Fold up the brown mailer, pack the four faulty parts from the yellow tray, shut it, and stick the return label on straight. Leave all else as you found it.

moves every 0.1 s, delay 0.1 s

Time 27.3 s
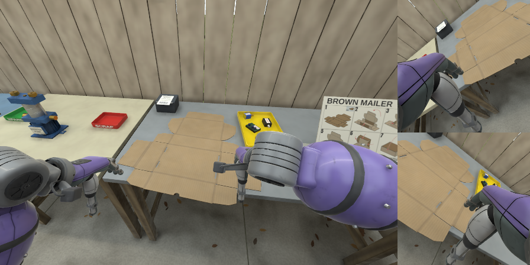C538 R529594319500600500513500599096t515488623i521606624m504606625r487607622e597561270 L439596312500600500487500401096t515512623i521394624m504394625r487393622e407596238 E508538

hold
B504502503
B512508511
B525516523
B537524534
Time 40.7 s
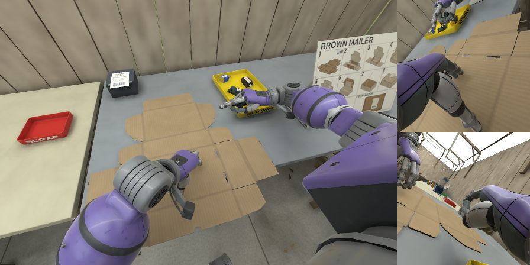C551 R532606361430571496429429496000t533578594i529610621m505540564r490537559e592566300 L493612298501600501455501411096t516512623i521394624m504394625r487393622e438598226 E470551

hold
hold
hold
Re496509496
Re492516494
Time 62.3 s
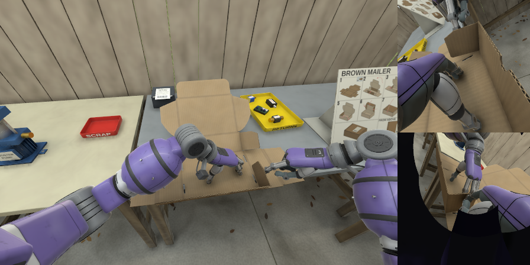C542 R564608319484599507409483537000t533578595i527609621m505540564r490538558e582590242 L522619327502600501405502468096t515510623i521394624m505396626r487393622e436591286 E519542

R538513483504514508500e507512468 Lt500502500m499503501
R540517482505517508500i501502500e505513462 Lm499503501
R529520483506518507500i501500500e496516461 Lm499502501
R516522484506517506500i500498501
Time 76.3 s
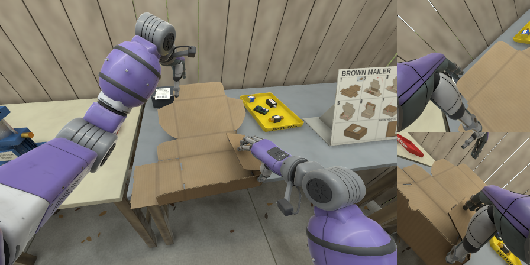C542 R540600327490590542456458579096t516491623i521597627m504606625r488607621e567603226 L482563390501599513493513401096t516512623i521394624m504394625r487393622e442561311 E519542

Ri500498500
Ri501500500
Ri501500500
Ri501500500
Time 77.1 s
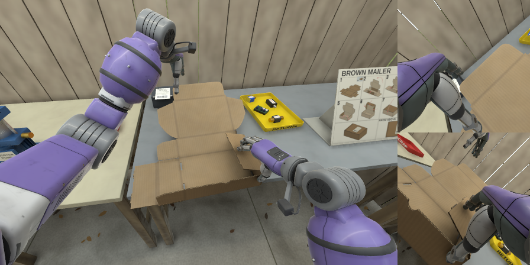C542 R540600327490590542456458579096t516491623i521600626m504606625r488607621e567603226 L482563390501599514493514401096t516512623i521394624m504394625r487393622e442561311 E519542

Ri500499500
hold
Ri500499500 Lt502499501i500499499m500499500
Lt525483503i501494497m500493499r500498500
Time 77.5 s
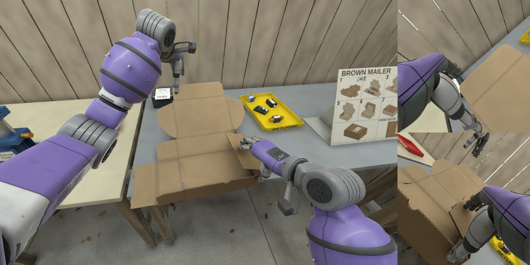C542 R540600327490590542456458579096t516491623i521601625m504606625r488607621e567603226 L482563390501599514493514401096t516512623i521394624m504394625r487393622e442561311 E519542

Ri500498500 Lt553453493i503477488m500480496r499489496
Lt556425474i504470481m500467487r497476488
Ri500496501 Lt526412456i504473480m500467484r496472483
Ri500494502 Lt489426457
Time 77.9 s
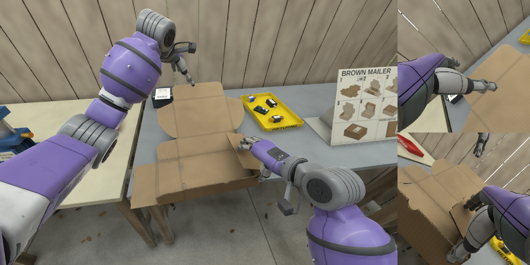C542 R540600327490590542456458579096t516491623i520601625m504606625r488607621e567603226 L482563390501599514493514401062t579440601i525365606m504361614r485370611e442561311 E519542

Ri501493502 Lt482459474m500489491r498488490
Lt491486490i501498497m500495495r499494494
Ri501495501 Lt496501504i502503503m500515510r499501501
Lt491509513i502513511m501570518r502537519
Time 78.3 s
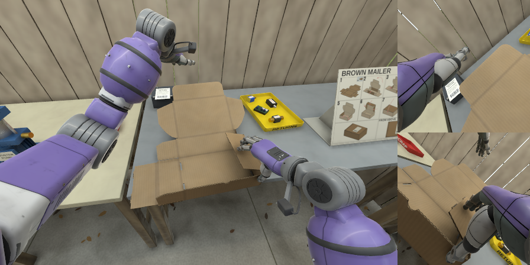C542 R540600327490590542456458579096t516491623i521599626m504606625r488607621e567603226 L482563390501599514493514401029t563401577i527361602m504353609r483359601e442561311 E519542

Lt482515517i502523516m501604484r505588507
Lt475517514i502519513m501585447r507597463
Ri500495501 Lt480513506i501512506m501539446r506563441
Lt487506502i501503501r502518455
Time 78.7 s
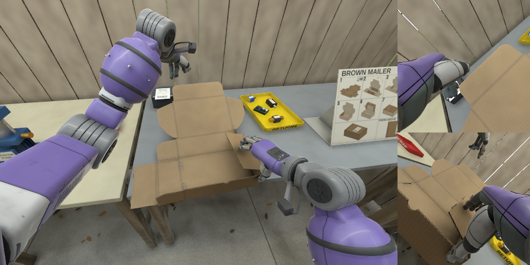C542 R540600327490590542456458579096t516491623i521598626m504606625r488607621e567603226 L482563390501599514493514401000t537418595i529387621m505460575r490463579e442561311 E519542

Lt496503499i500501500m500501493
Rt499501500 Lt500502501i500499499m500500494r500499494
Ri501495501 Lt501502500r500499495
Ri501494501 Li501497498
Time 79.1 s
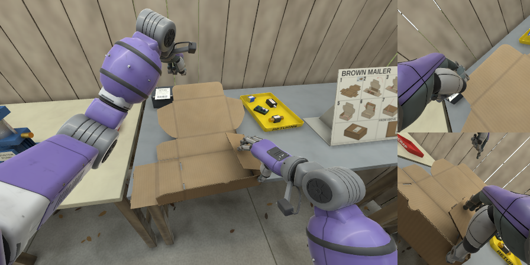C542 R540600327490590542456458579096t516491623i521598626m504606625r488607621e567603226 L482563390501599514493514401000t533421595i528392623m506460565r490463560e442561311 E519542

Lt499501500i501497498
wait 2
Ri500496501
hold
Ri500495501 Le490493501
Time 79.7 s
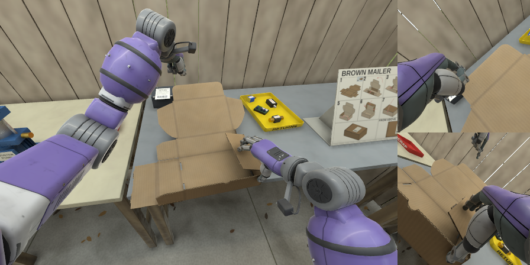C542 R540600327490590542456458579095t515491623i521597626m504606625r488607621e567603226 L482563390501599514493514401000t532422595i529393624m506460564r490463558e442561311 E519542

Ri500494501 Le481486502
Ri500495501 Le478481502
Ri500495501 Le480481502
Le481480501
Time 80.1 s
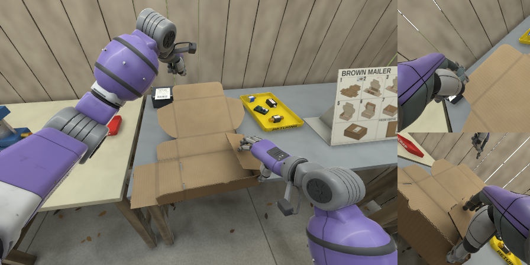C542 R540600327490590542456458579095t515491623i521596626m504606625r488607621e567603226 L482563391501599514493514401000t532422595i529393624m506460564r490463558e434554312 E519542

Rt500501500 Le483480501
Ri500496501
hold
Ri500497500
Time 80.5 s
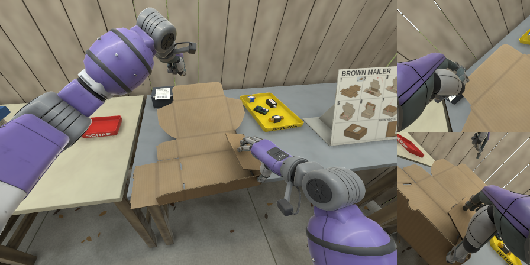C542 R540600327490590542456458579095t516491623i521596627m504606625r488607621e567603226 L482563390501599514493514401000t532422595i529393624m506460564r490463558e430549312 E519542

Ri500498500
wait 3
L497509511
L494518522500499500500
L492523528
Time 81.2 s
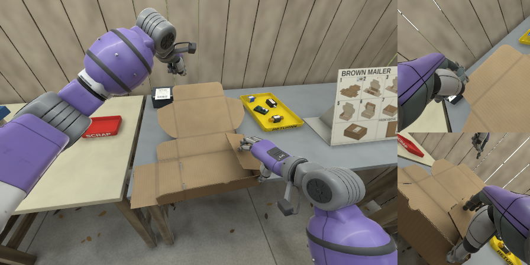C542 R540600327490590542456458579095t516491623i520597626m504606625r488607621e567603226 L482565393501599514493514401000t532422595i529393624m506460564r490463558e431550312 E519542

L492523527
L493524524e509500502
L495526519501499500500
Ri501497501 L497529511
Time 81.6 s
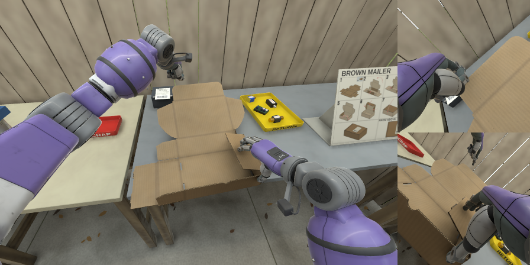C542 R540600327490590542456458579095t516491623i520597626m504606625r488607621e567603225 L479575404501599513494513401000t532422595i529393624m506460564r490463558e436550313 E519542

L499529500
L502509484501501500500
L505484471502503500500i500497498
L506469464502505500500i501499499
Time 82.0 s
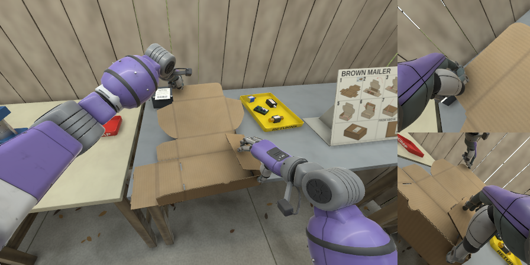C542 R540600327490590542455458579095t515491623i521596627m504606625r488607621e567603225 L478582402501599515494515401000t532422595i528389622m506460564r490463558e431554310 E519542

Ri500499500 L506468464501506500500i502501499
L507469462501506500500i503501499
Ri500501500 L507473460500506500500i504502499e480493494
L507476458500506500500i503506499e480492494
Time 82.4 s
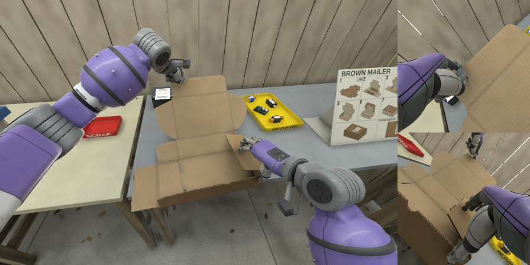C542 R541600327490590542455458579095t515490623i521595627m504606625r488607621e567603225 L481568387503598519488520403000t532422595i527386621m506460564r490463558e422553308 E519542

L508477457501506500500i504506500
Ri500501499 L508479456501506501500i503503499
Ri500502499 L508480454501506501500i503502499
Rt501502500i500503499 L508485452500506500500
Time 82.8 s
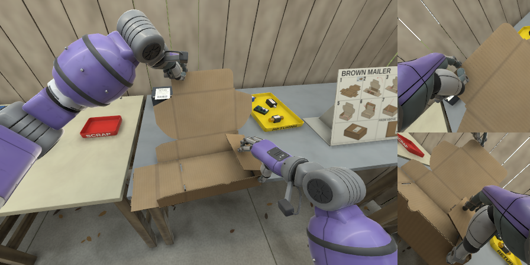C542 R540600327490590542455459579095t515491623i521596626m504606625r488607621e567603226 L483558370504597522481523404000t532422595i530389619m506460564r490463558e416550305 E519542

L507488452501506500500i501502500
Ri500501500 L507492451501506500500i499502501
Ri500499501 L508494452501505500500
Rt500499501i500497501 L509496451500504500500i498502502e496497499
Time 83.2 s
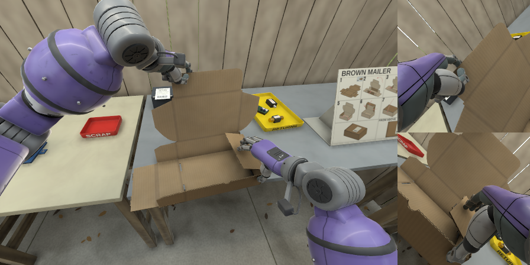C542 R540600327490590542455458579095t516492623i520600626m504606625r488607621e567603226 L487553350507597524473525407000t532422595i531390619m506460564r490463558e412550303 E519542

Rt499497501 L508499456500503500500
Rt499497500i500499500 L504500471500502500500i499502502
Rt500497500i501500500 Li499502502
Li499503502
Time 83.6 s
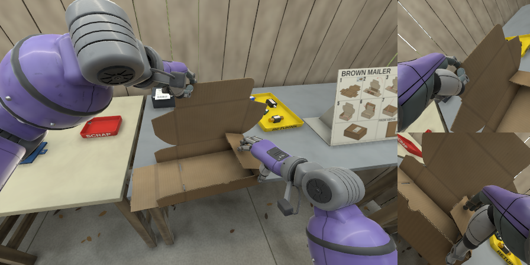C542 R540600327490590542455458579096t515489623i520599626m504606625r488607621e567603226 L489553336508596525470526408000t532422595i529392620m506460564r490463558e412550303 E519542

Rt500499500 L500500501
hold
hold
Li500500501e504506501
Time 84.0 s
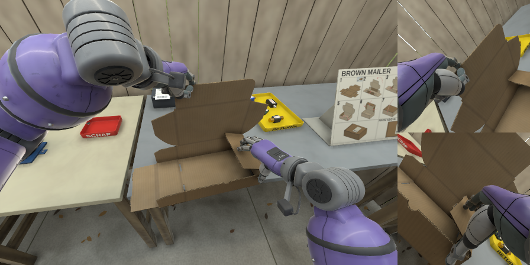C542 R540600327490590542456458579096t515488623i521599626m504606625r488607621e567603225 L489553336508597525470526408000t532422595i528393622m506460564r490463558e412550303 E519542

L501500500e511516502
Li500498500e517524502
Li500497500e520527501
Ri500500499 Li500497499e522527500
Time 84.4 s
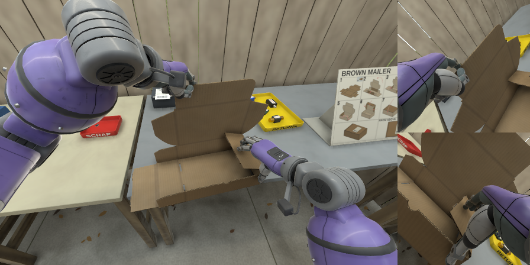C542 R540600327490590542456458579096t515488623i521599626m504606625r488607621e567603225 L490553336508597524470526408000t532422595i528391622m506460564r490463558e418558304 E519542

Li500497499e516519500
Li500499500
Ri500496502 Li501498499
Ri500495502 L499500500i501500500
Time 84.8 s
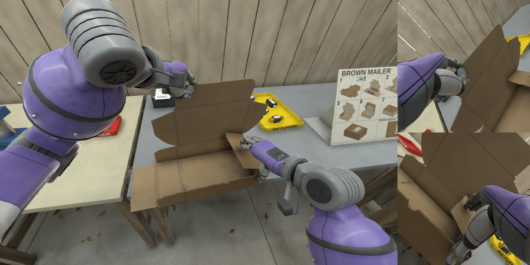C542 R540600327490590542455458579096t515488623i521600625m504606625r488607621e567603225 L490553336508597525470526408000t532422595i529386621m506460564r490463558e422562304 E519542

Ri500494502 Li501502500
Ri501497500 Li500501499
R500501501499499499500i501498500 Li500500499m500499500
R498504505496496495500i501499500 Li500499498
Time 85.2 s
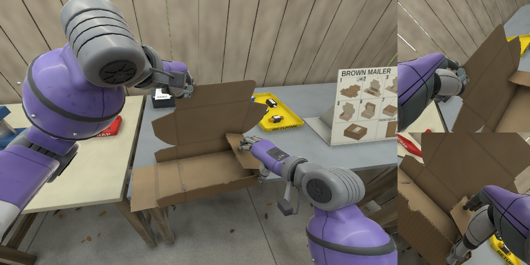C542 R540600327490590542455459579096t515488623i521598626m504606625r488607621e567603226 L489553336508597525470526408000t532422595i529391623m506460564r490463558e422562304 E519542

R495507509492493490500 Li500499498
R495509510489493487500i500499500 Li500499497
R495510509487495487500i500499500
R496510506486498487500 Li501497496
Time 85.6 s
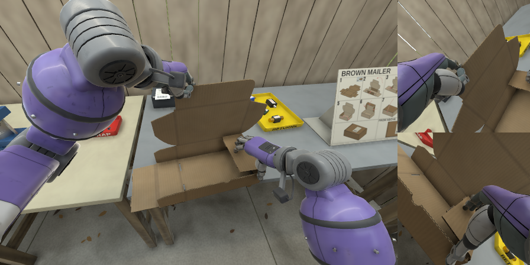C542 R539603330502596528443478579096t515487623i521596626m504606625r488607621e569599237 L489553336508597525470526408000t532422595i528391621m506459564r490463558e422562304 E519542

R497510505486501488500 L500499501i501497496
R498507503490501492500i501499501 L499490504i500500499e499490504
Ri501500500 L497481509500501500500i500501502e494479507
Rt500502501i500507499 L485482511499504499500i500498501e474474497
